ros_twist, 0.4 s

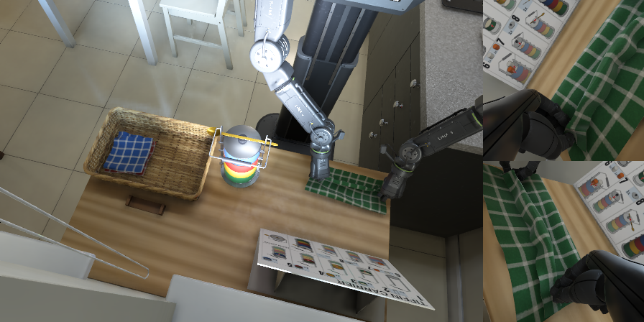R 336 49 16, -16 -8 -98, 89 42 -18, 0, tips 13 38 105, 21 41 105, 6 41 106, -8 36 47, -18 35 43. L 355 280 19, -8 15 -99, -96 26 12, 0, tips 13 -35 102, 19 -46 105, 5 -46 103, -8 -36 47, -18 -35 43. Base. Camera 839 -158 1069, -42 -6 -91, -22 97 4

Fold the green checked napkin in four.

right_twist: {linear: {x: 0.000, y: 0.000, z: 0.000}, angular: {x: 0.00, y: 0.00, z: 0.00}}
right_gripper: {position: 0.000}
right_thumb: {thumb_x: 0.000, thumb_y: 0.000, thumb_z: 0.000}
right_index: {index_x: 0.000, index_y: 0.000, index_z: 0.000}
right_middle: {middle_x: 0.000, middle_y: 0.000, middle_z: 0.000}
right_ring: {ring_x: 0.000, ring_y: 0.000, ring_z: 0.000}
right_little: {little_x: 0.000, little_y: 0.000, little_z: 0.000}
left_twist: {linear: {x: -0.014, y: 0.002, z: -0.005}, angular: {x: -0.04, y: -0.29, z: 0.32}}
left_gripper: {position: 0.000}
left_thumb: {thumb_x: 0.000, thumb_y: 0.000, thumb_z: 0.000}
left_index: {index_x: 0.000, index_y: 0.000, index_z: 0.000}
left_middle: {middle_x: 0.000, middle_y: 0.000, middle_z: 0.000}
left_ring: {ring_x: 0.000, ring_y: 0.000, ring_z: 0.000}
left_little: {little_x: 0.000, little_y: 0.000, little_z: 0.000}
cmd_vel: {linear: {x: 0.000, y: 0.000}, angular: {z: 0.000}}
